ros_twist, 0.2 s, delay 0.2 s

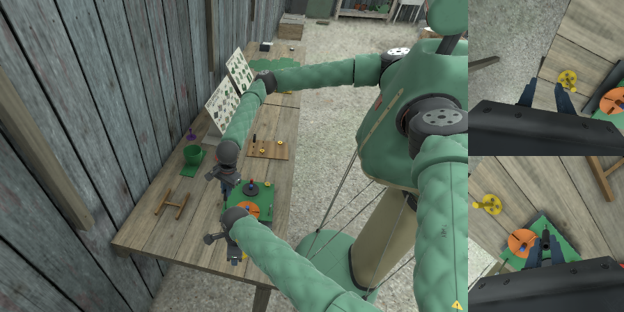R 669 236 153, 2 5 -100, 91 -42 0, 16. L 571 479 121, 0 -1 -100, 19 -98 1, 36. Base. Camera 484 890 944, 17 -73 -66, -97 -24 2

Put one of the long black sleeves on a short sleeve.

right_twist: {linear: {x: -0.002, y: 0.000, z: -0.016}, angular: {x: 0.00, y: 0.00, z: 0.00}}
right_gripper: {position: 0.000}
left_twist: {linear: {x: 0.000, y: 0.000, z: 0.000}, angular: {x: 0.00, y: 0.00, z: 0.00}}
left_gripper: {position: 0.036}
cmd_vel: {linear: {x: 0.000, y: 0.000}, angular: {z: 0.00}}
